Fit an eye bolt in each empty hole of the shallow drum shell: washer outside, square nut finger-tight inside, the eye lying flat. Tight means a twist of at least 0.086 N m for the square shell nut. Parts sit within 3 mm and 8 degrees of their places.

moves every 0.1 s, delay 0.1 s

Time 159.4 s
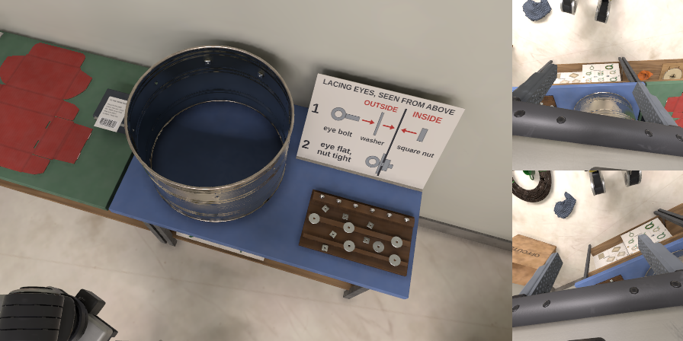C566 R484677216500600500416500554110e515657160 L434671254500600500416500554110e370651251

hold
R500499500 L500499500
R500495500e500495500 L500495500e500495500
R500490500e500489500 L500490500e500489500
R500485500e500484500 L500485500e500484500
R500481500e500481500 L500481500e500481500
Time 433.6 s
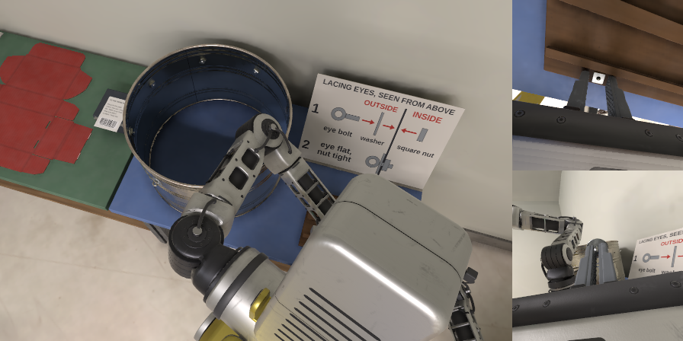C566 R588720308441450563573500568006e612714210 L548773308499600500597501477025e501685351

L500500501500500500475
hold
hold
hold
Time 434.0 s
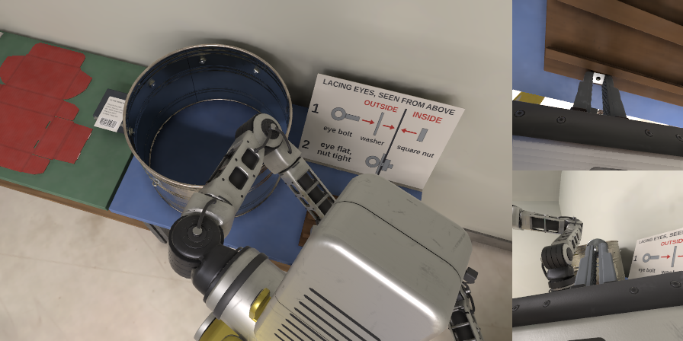C566 R588720308441450563573500568006e612714210 L548773308499600500597501477015e501685351

L500498500
L500495500
L500488500499498498500
L500478499497494496500e489487508
R497500502499500499500 L500467500494490495500e482482511
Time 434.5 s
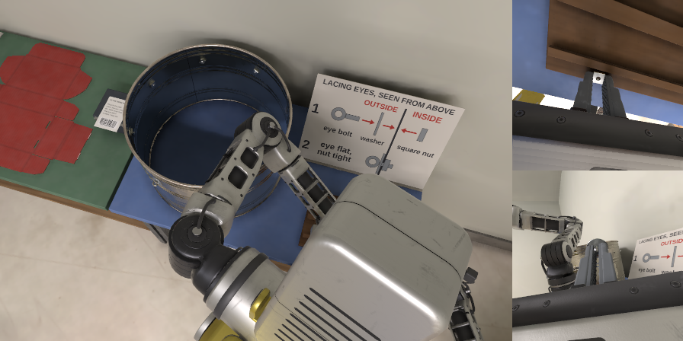C566 R588720308441450563573500568006e612714210 L548769308502600499598498480015e498682353

R489501506498499498500 L498457503491486493500e467479515
R478503511497498497500 L494450506489483490500e454478515
R464505518496497495500 L490446510488481489500e444478512
R453506524494496493500 L486445513486480490500e435478507
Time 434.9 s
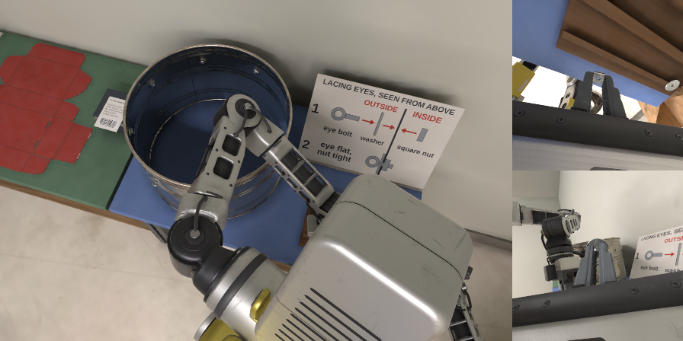C566 R583721311439453563572500570006e612714211 L547752310513598489599487500015e486675358

R448507528493495492500 L484446515484480491500
R445508529492494491500 L484446517483480491500
R444509529492495491500e495501532 L483445517482480492500
R445508528493495491500 L483445517481481492500
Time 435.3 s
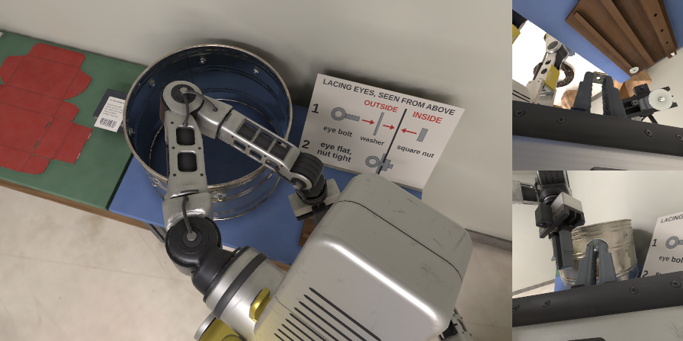C566 R561724323429467562566499575006e609716222 L540728316533591474591477534015e457666359

R447507528493495491500 L483445517480483493500
R451506527493496492500 L482445518479484494500
R458503523495497495500 L481448520478484494500
R468501518497499497500 L479454523478485495500
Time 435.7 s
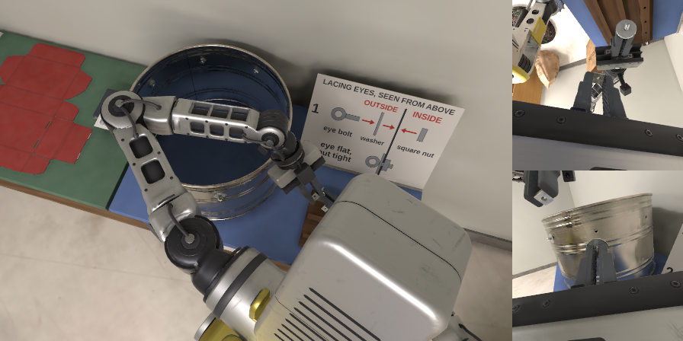C566 R538727335421482559560499580006e605716238 L533704324551577461575483563015e433663349

R481500513 L476464528477486495500
R490500508499500499500 L472475534476487496500
L468486540475488496500
L466494543475489497500
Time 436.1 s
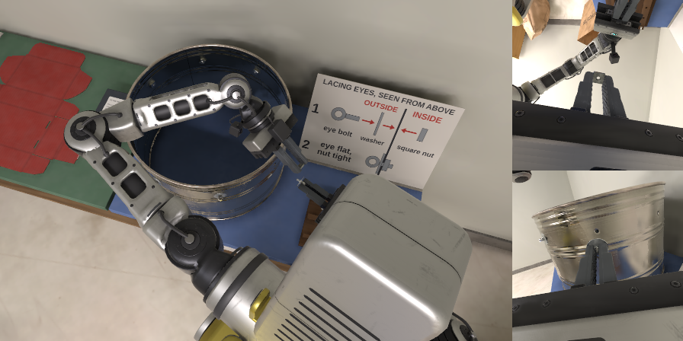C566 R528727341420486559559500581006e600716245 L520687338567555449557507582015e417663336

L467500543474491498500
L470507538474492498500
L476518530474493498500
R500499500 L483530521474495498500
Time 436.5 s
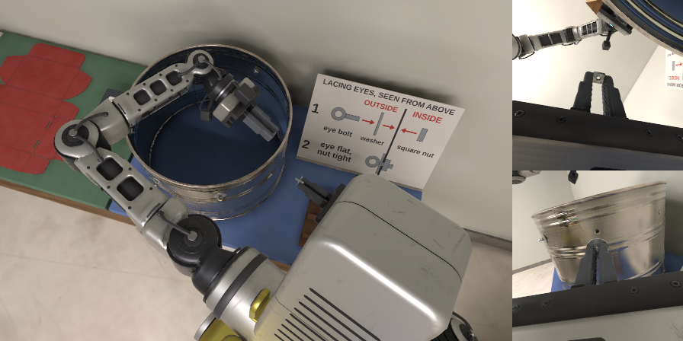C566 R528727341420486559559500580006e600716245 L508687354575533443547534581015e416664335

L490542512474496499500
L495549506476497499500
L497550503481498499500e521513519
L498547501487499500500e523514518
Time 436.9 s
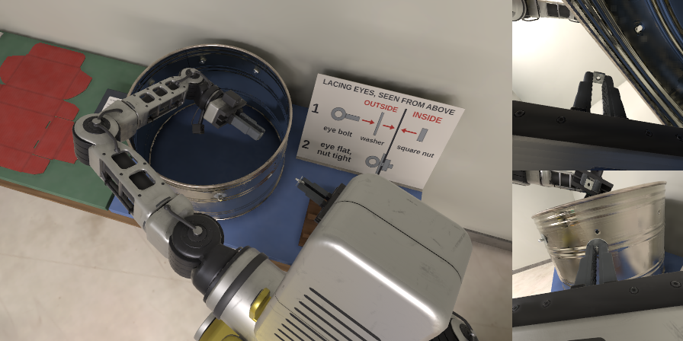C566 R528727341420486559559500580006e600716245 L502703361579508440543562566015e422667341

L499538501492499500500e520514514
L500530500
L500520500499500501500
L500511499
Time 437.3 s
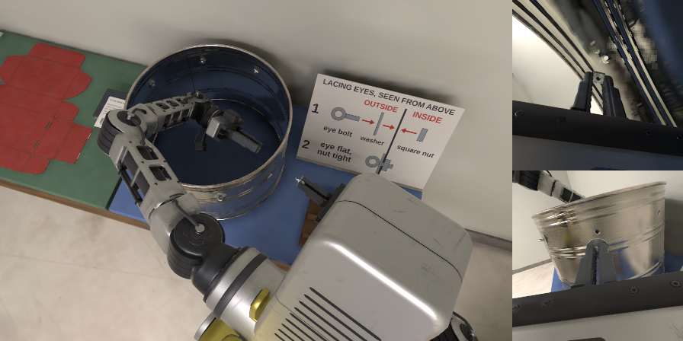C566 R528727342420486559559500580006e600716245 L502721362580499441543570557015e431674347

L500505499
hold
hold
R494499504499500499500 L504499498
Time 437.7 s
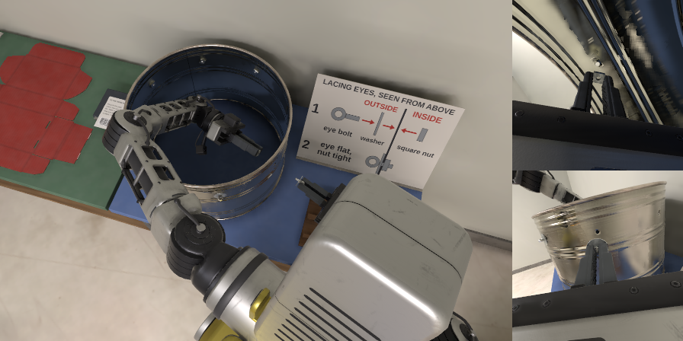C566 R528727341420486559559500581006e600716245 L502724361580500440542571557015e432675348

R488498508498500497500 L508499495
R481496513496500494500 L512499492
R477495516495500493500 L515498489
R480496514496500494500 L513499490
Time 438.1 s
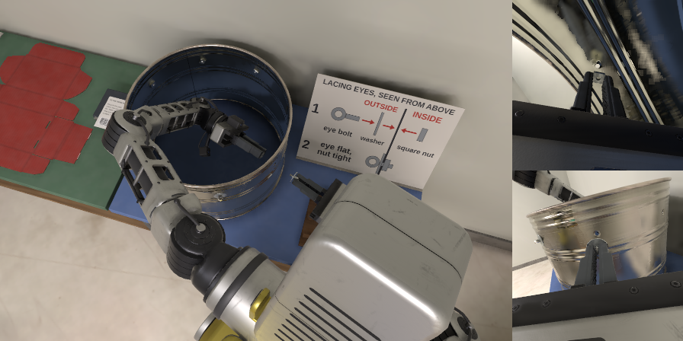C566 R523726345420492559559500581006e599714250 L505723359580500440542571557015e432675348

R486498510497500496500 L508500493
R493499505 L504500497
R498499502
hold
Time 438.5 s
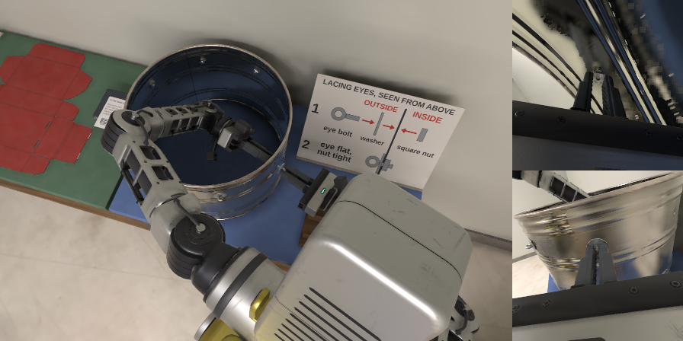C566 R516724350419500559559500581006e598710257 L509723356580500440542571557015e432674347

R500500500
hold
R499500500
R498500501
R497500502
R496500503
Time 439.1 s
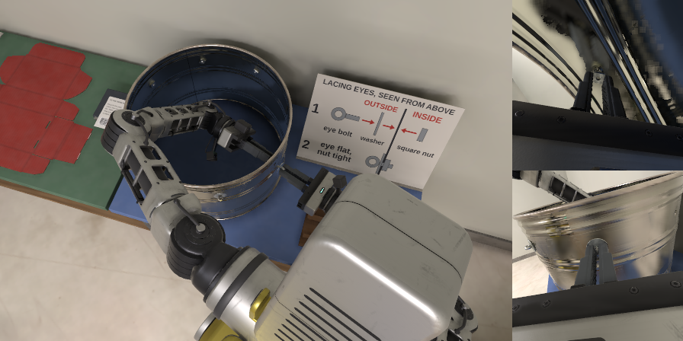C566 R516724350419500559559500581006e597710257 L509723356580500440542571557015e432674347

R495500503
R495500503
R496500504
R496500504
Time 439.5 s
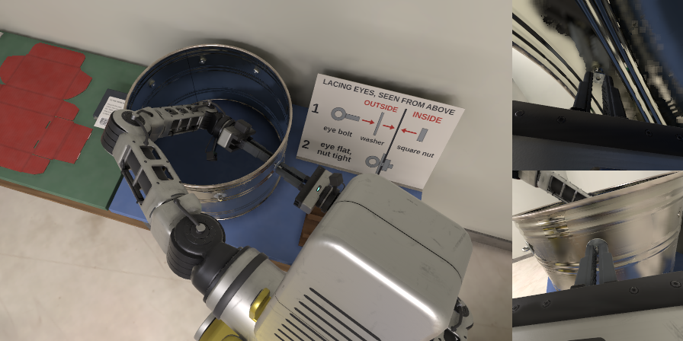C566 R514724351419500559559500581006e596710259 L509723356580500440542571557015e432675347

R495500503
R495500503e498497505
R495500503
R499500501
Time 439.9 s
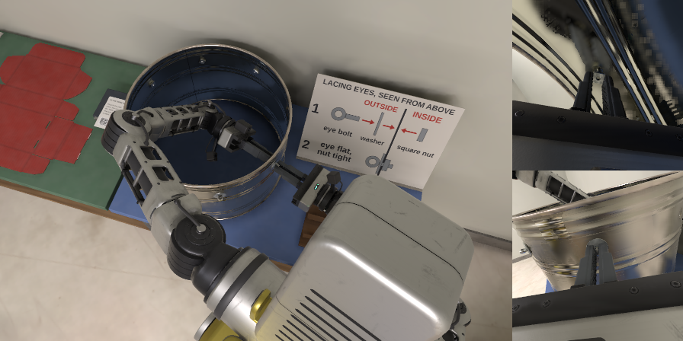C566 R513724353419499559559500581006e594709260 L509723356580500440542571557015e432675347

R500500499
hold
hold
hold
hold
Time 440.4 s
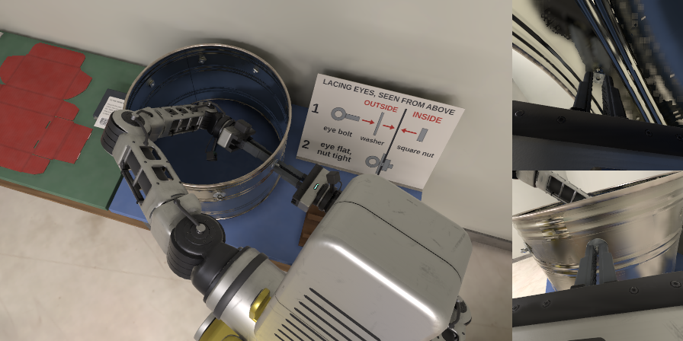C566 R512724353419500559559500581006e595709261 L509723356580500440542571557015e432675347

hold
L500501499
L500501498
L501501498
L502500498
L503500498
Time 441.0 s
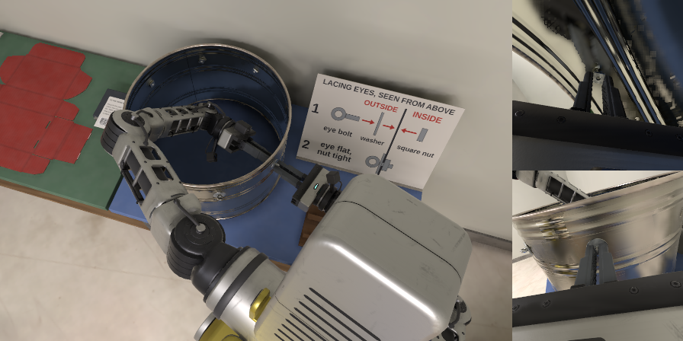C566 R512724353419500559559500581006e595709260 L509724356580500440542571557015e432675347

L503500498
L503500498
L503500497
L504500497
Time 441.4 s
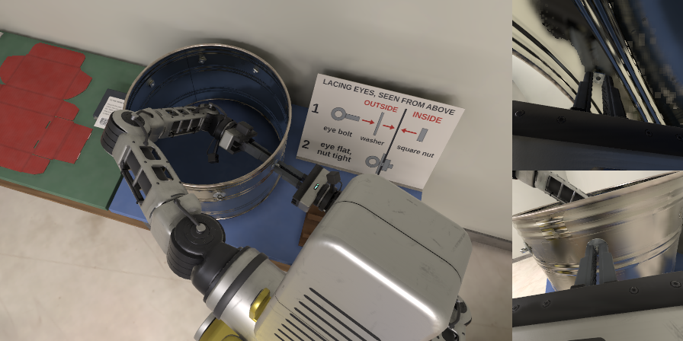C566 R513725352419500559559500581006e595709260 L510724355581500441542571557015e432675347

R500500500 L500500500500500500500
hold
hold
hold
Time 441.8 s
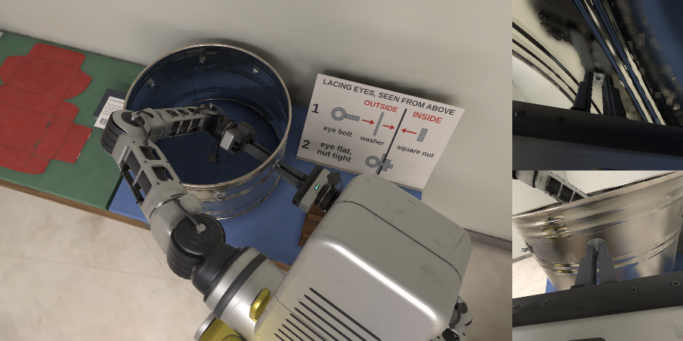C566 R513725352419500559559500581006e595709260 L510724355581500441542571557015e431675347

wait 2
R500500500481500514500 L500499499516501489500
R499500500461500528500 L500499498532501477500
R499500500455499532500 L499500498537501473500
R499500500455499532500 L499500498537501473500
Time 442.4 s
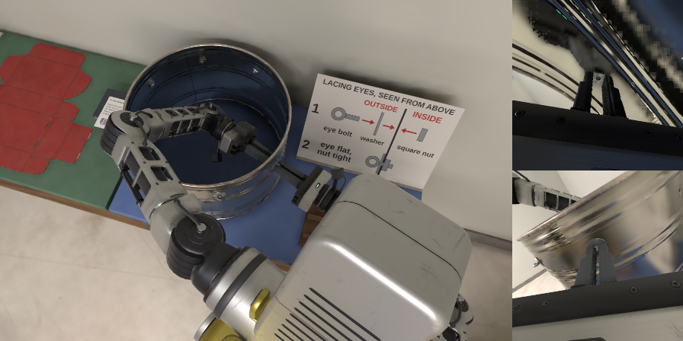C566 R513725352420499559555535575006e595708261 L510723355580501440552547571015e431675347

R500500501454500532500 L500500498537500473500
R500500501454500532500e504484509 L500500498537500473500
R499499501455499532500 L499500498538501473500
R499500501455500532500 L499500498538500473500
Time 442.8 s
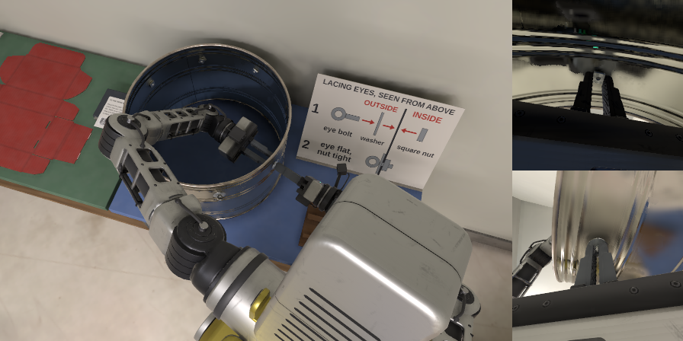C566 R513725352419500559520594528006e597702264 L510723354581501441558480579015e430676346

R500500500454500532500 L500501498537500473500
R500500500454500533500 L500501498537501474500
R499500501454500533500e500485509 L500501499538500474500
R499500501455499532500 L500501500538500473500e500500500
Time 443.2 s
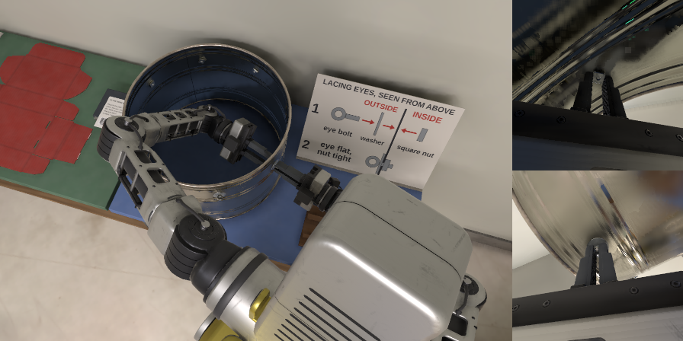C566 R513724352420499559471588462006e598697267 L510724354581501441537421549015e429677345

R499500501455499532500 L501501500537500473500
R500500501454500532500 L501501500537500473500
R499501500454500532500 L501501500538500473500
R499501500454500532500 L501500500538500473500
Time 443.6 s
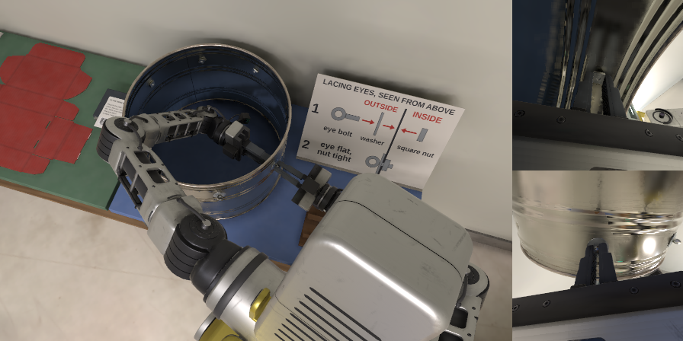C566 R513724353420499559442522421006e598690271 L509724354581501441499400496015e429677345

R499501500454499533500e496487508 L501500501537500473500
R499501500454499532500 L501500501537500472500
R499501500454500532500e495488507 L501500501538500472500e500501501
R499501500454500532500 L501500501538500473500
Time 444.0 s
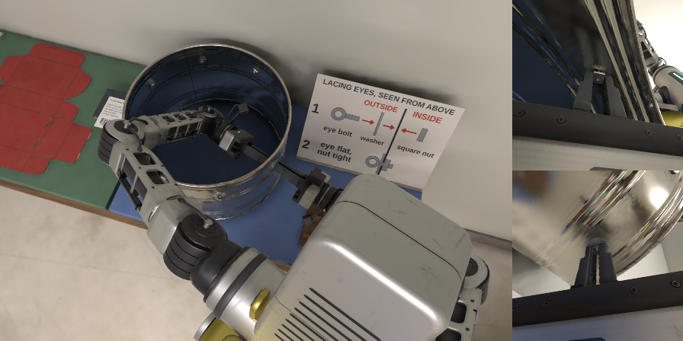C566 R513724353419499559453440435006e596685274 L510725354581501441461427445015e428679344

R499501500454499532500 L502500501537500473500
R499502500458499530500 L502500501534500474500
R500502499474500519500 L500500501522500484500
R502501497491500506500e504503497
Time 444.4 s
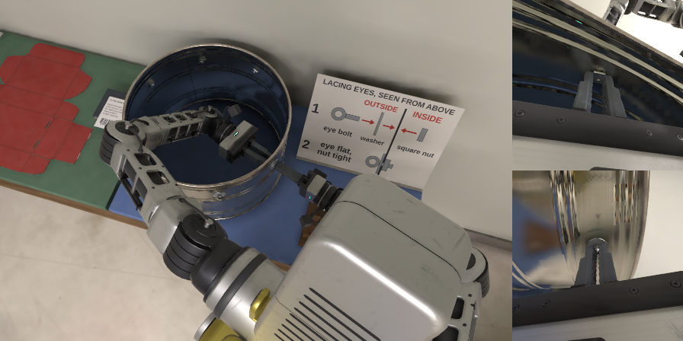C566 R513724353419499559495401492006e595682276 L510725354581500441442486420015e429680344

L499499501
R502501499500500500500
hold
hold
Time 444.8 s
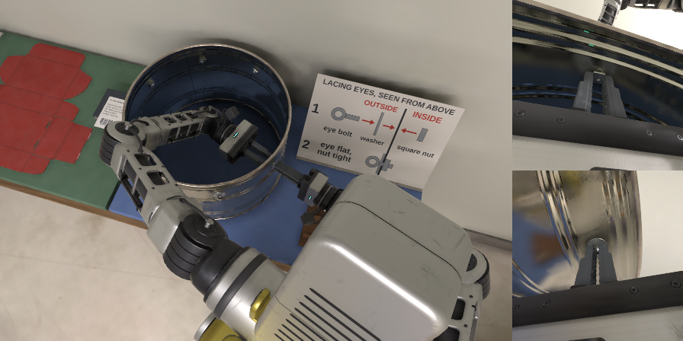C566 R513724352419499559501400500006e595682276 L510725354581500441441495419015e429680344

L500500500500500500500
hold
R501501499
hold
L500500500500500500500
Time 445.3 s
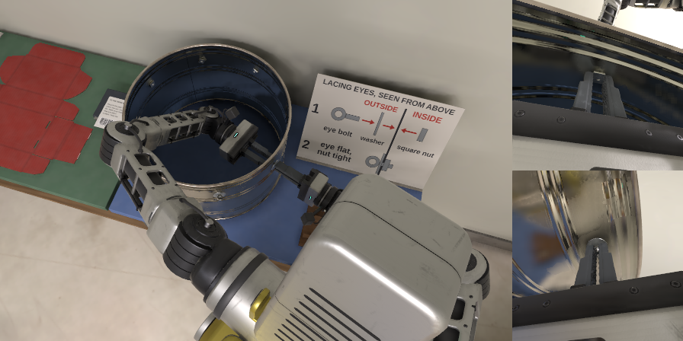C566 R513724352419499559501400500006e596682276 L510725354581501441441495419015e429680344

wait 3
L500500501500500500514
R499500501 L499499501499499500500
R497500502 L498499502
L498500501
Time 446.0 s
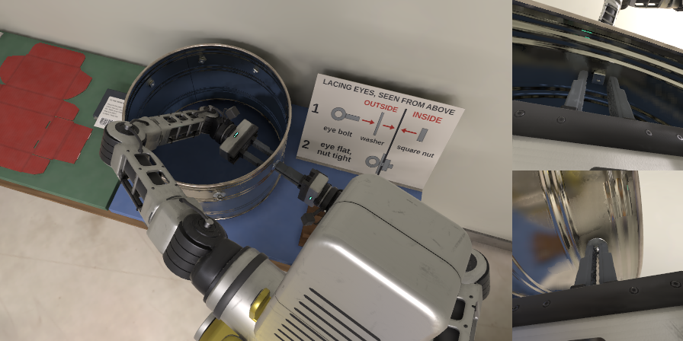C566 R513725352419499559501400500006e596683276 L510725354581500441441495419029e429680344

R499499500503500498500 L499500500496500502500
R500499500520500485500 L499500499480500513500
R500500500538500473500 L499500499463500526500
R500500500545500468500e503509495 L499499499456500532500
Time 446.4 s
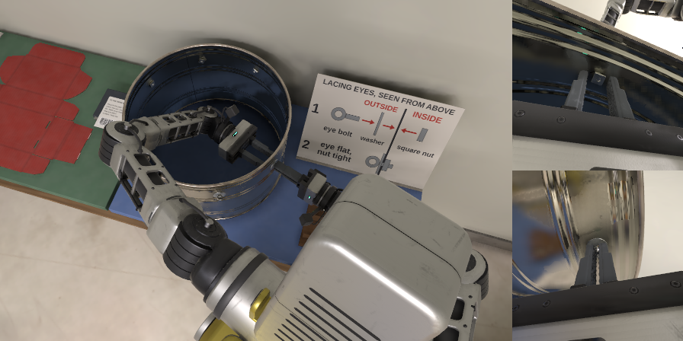C566 R512724353419500559485403479006e596685275 L510725354581500442444470423029e428680344

R500500500547501467500 L500499499455500533500
R500500500547501466500e503509495 L500499500454500533500
R500500500547500466500 L500499500454499533500
R500500500547500466500 L500499500454499533500
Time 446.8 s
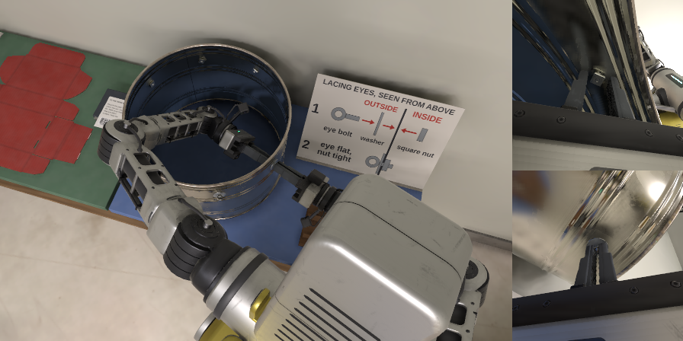C566 R512724353420499560449448431006e597688273 L510724354581501441471413460029e428679344

R500500500547500467500 L500498500454500533500
R500500500547500467500 L500499500454500533500
R500500500547501466500 L500500501454500532500e503496503
R500500500547501466500 L501500501454500532500
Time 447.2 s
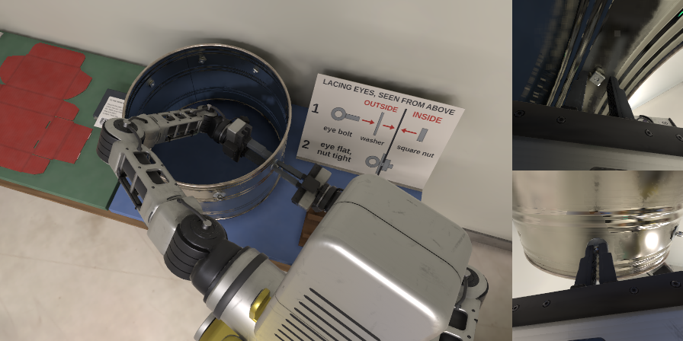C566 R512724353419499559444533424006e598694269 L509724354581502441521406526029e428677344

R500500500547500467500 L501499501454500533500
R500501500547500467500e497511494 L500500500454500533500
R499500500547500467500 L500500500454500533500
R500500500547501466500 L501500501454500533500
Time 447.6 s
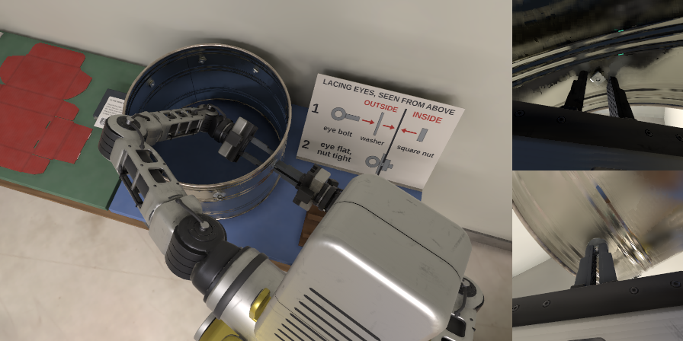C566 R512725353419500559486597481006e597701265 L510724354580501440558474577029e430676346

R500500500547501466500 L500501500454500533500
R500500500547500467500 L500500500454500533500
R500500500544500469500 L500500500457500531500
R500500500527500481500 L500500500473500519500
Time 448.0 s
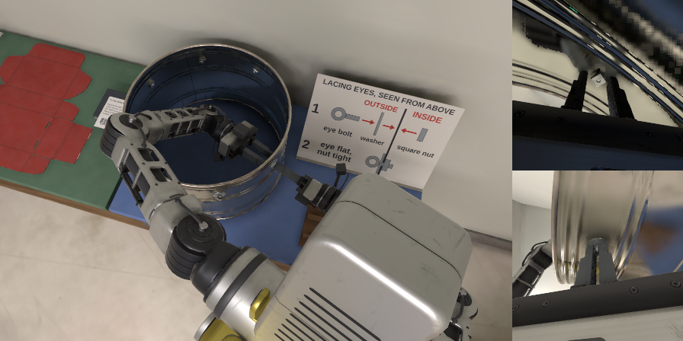C566 R512725353420500559530586541006e596706262 L510724354580500440553548571029e431676346

R500500500509500494500
R500500500501500499500
hold
R500500500500500500500
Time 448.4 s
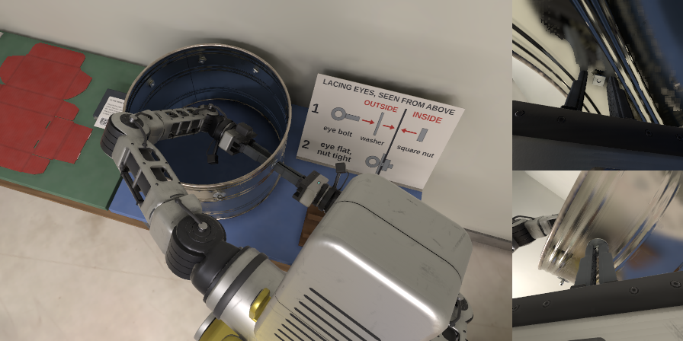C566 R512724353420499559544567560006e595707261 L510724354580500440542571556029e431676347

L500500500500500500471
hold
hold
hold
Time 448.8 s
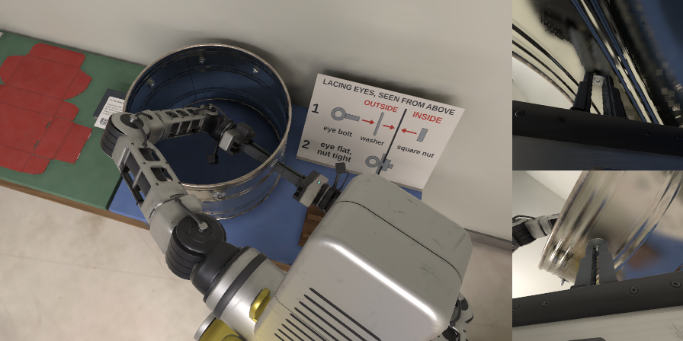C566 R512724352419499559543567560006e595708261 L510724354580500440542571556015e431676347

R500501501498500501500 L500500499501500499500
R500501501484500511500 L500500499516500489500
R500500500465500524500 L500500499534500476500
R500500500455500532500e505486508 L500500499544501469500e500500500
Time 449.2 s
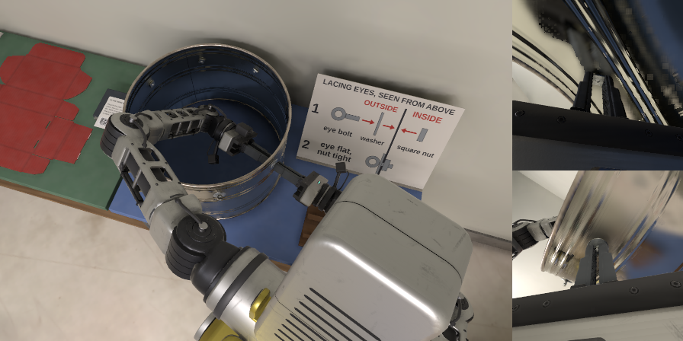C566 R512725352419499559538575553006e595707262 L510724354580500440547562563015e431676346

R500500501452500534500 L500500500546501467500
R500500501453500533500 L501500500546500467500
R500500500453500533500 L500500499545500467500
R499500500453500533500 L500499499546500467500
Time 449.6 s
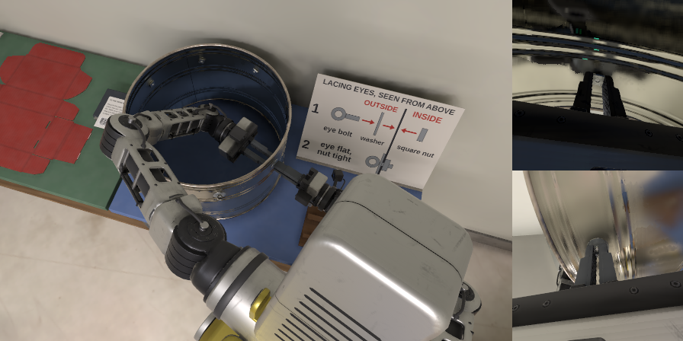C566 R512725353419499559491599489006e597701265 L510724354580501440559483579015e430676346

R500500501453500533500 L500499500546500467500
R500500501453500534500 L501499500546500467500
R500501501453500534500e500484509 L501500500546500466500
R500501500453499533500 L501499500546500466500e500500500
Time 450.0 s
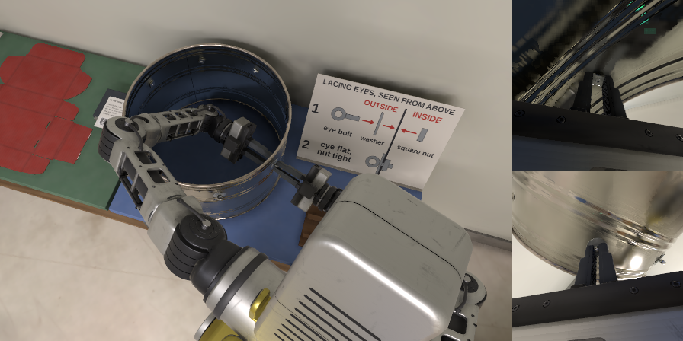C566 R512724353420499560449551431006e598696268 L510724354581502441532414541015e429677345

R499500500453499533500 L501499500545500467500
R499500500453500534500 L501499500546500467500
R499501500453500534500 L500499500546500467500
R499501500453499534500 L500499500546500467500
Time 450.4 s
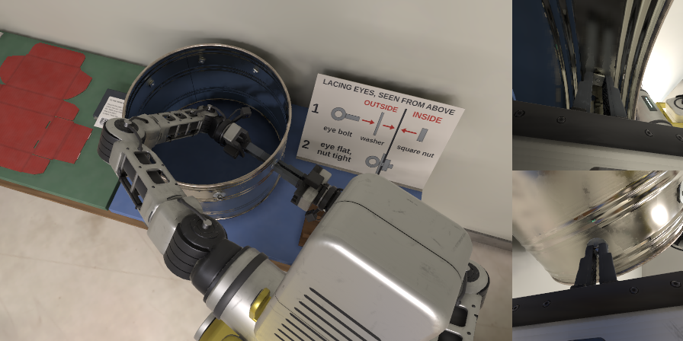C566 R513724353420499560447456428006e597688273 L510724354581501442477409465015e428678344

R499501500452499533500e496486508 L501499500546500466500
R499501500452499533500 L501499500545501466500
R499501500454500533500e495490506 L501499500544501468500
R499501499469500522500 L501499500530500478500
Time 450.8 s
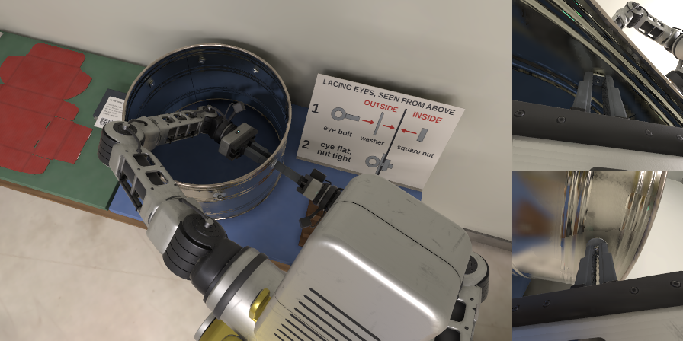C566 R513724353419499559481406473006e596684275 L510724354581500442446462425015e428680344

R499501499488499508500 L500499500512500491500
L500500500
hold
L500499500499500500515
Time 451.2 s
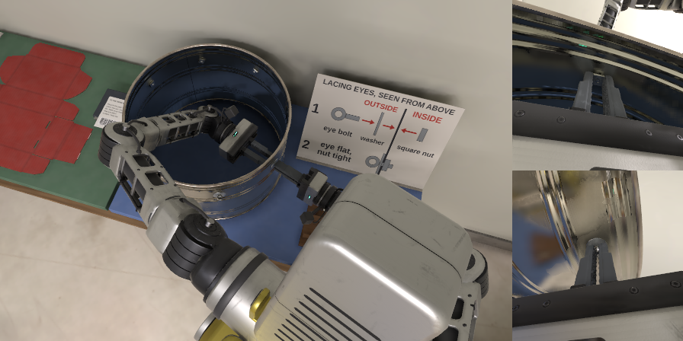C566 R513724353419499559501400500006e595682276 L510724354581500441442495419015e428680343

L500499500499500500513
L500500500500500500500
hold
hold
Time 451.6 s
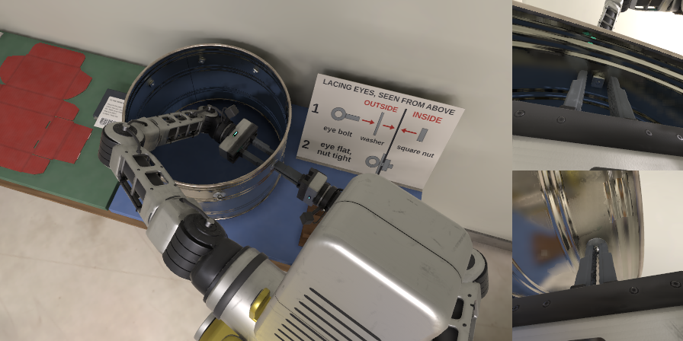C566 R512725353419500559500400500006e595682276 L510724354581500441442494419030e428680343

hold
R500500500501500499500 L500501500499500501500
R500500500516500489500 L500501500484500511500
R500500500535500475500 L500500500466500524500
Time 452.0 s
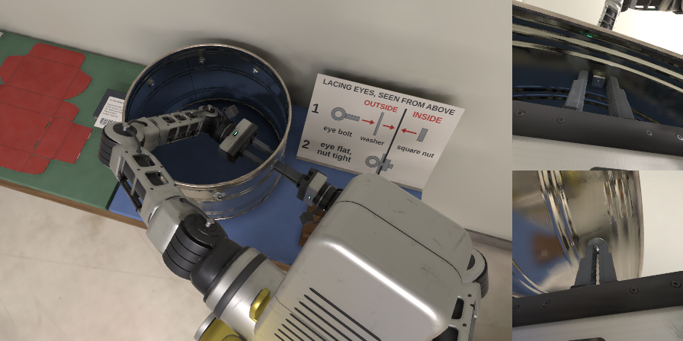C566 R512725353419500559500400499006e595682276 L510724354581500441442494419028e428680343

R500500500545501468500e504509495 L500499500457499531500e501494503
R500500500547501467500 L500500500454499533500
R500500500547500466500 L500500500454500533500
R500500500547500466500 L500501499454500533500
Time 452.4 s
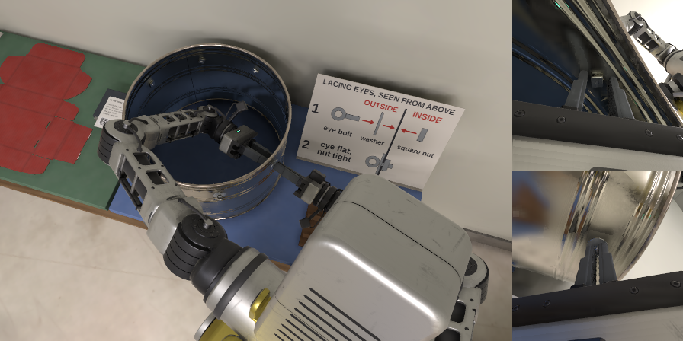C566 R512724353420499559460427444006e596686274 L510724354581501442460429443028e428678344

R500500500547500466500e502511494 L500500500454500533500
R500500500547501466500 L500500500454500533500
R500500500547501467500 L500500500454499533500
R500500500547500467500 L500500500454499533500
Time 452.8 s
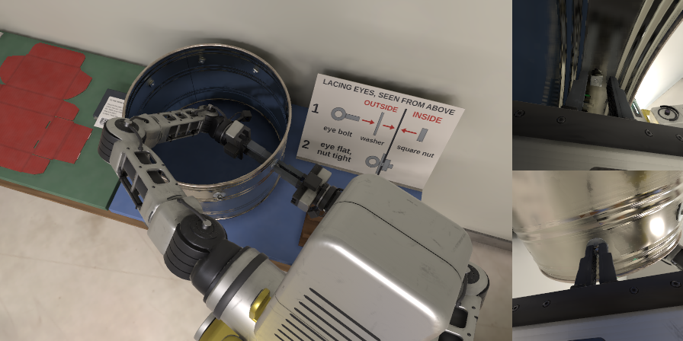C566 R512724353420500559441507420006e598692270 L510724354581501441506400506028e429678345

R500500500547500466500e500511494 L499500500454500532500
R500500500547500466500 L500500500454500532500
R500500500547500467500 L500500500454500533500
R500500500547501467500 L500500500454500533500e503496503
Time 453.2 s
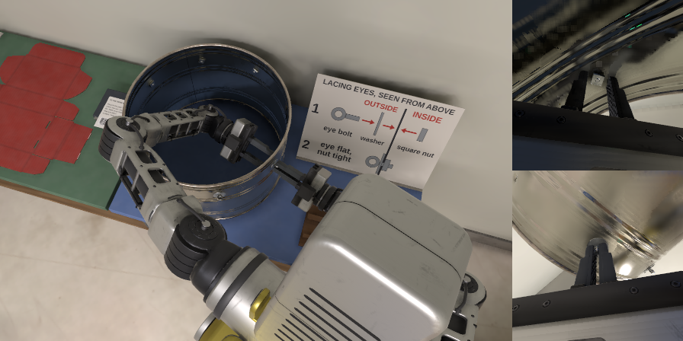C566 R512724353419500559466582454006e598697267 L510724354581501441548441565028e429677345

R500500500547501467500 L500500500454500533500
R500500500547500466500 L500499500454500533500
R500500500547500466500 L500500500454500533500
R500500500546500468500e496510495 L500500500455500532500
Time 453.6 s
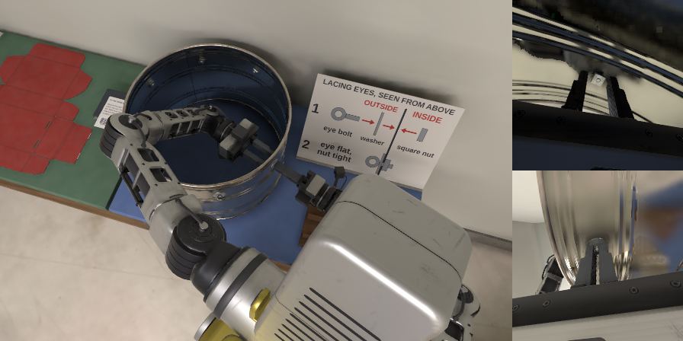C566 R512724353420500559516596522006e597704264 L510724354580501440558523578028e430676346

R500500500531500478500 L500500500470500521500
R500500500512500491500 L500500500488500508500
R500500500
hold
